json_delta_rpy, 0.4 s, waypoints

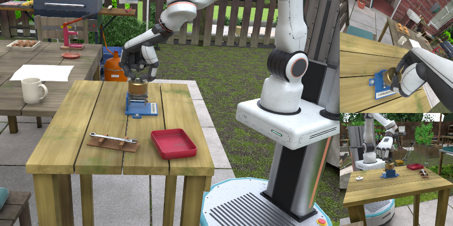R 600 -178 104, 0 0 -100, 45 -89 0, 5, tips 24 47 154, 25 86 157, 9 61 106, -14 57 94, -30 55 84. Base. Camera 1139 784 477, -53 -75 -40, -83 55 6

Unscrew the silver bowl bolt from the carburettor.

{"arm": {"position": {"x": -0.7, "y": 0.2, "z": 1.3}, "rotation": {"roll": 0.0, "pitch": 0.1, "yaw": 0.0}, "grip": 0.00, "thumb": {"thumb_x": 0.1, "thumb_y": 6.6, "thumb_z": 0.0}, "index": {"index_x": 1.1, "index_y": -7.8, "index_z": 0.1}, "middle": {"middle_x": -0.2, "middle_y": 0.2, "middle_z": 0.4}, "ring": {"ring_x": 0.0, "ring_y": 0.0, "ring_z": 0.1}, "little": {"little_x": -0.3, "little_y": 0.1, "little_z": 0.7}}, "base": {"forward": -0.1, "left": -0.6, "turn_left": 0.0}}
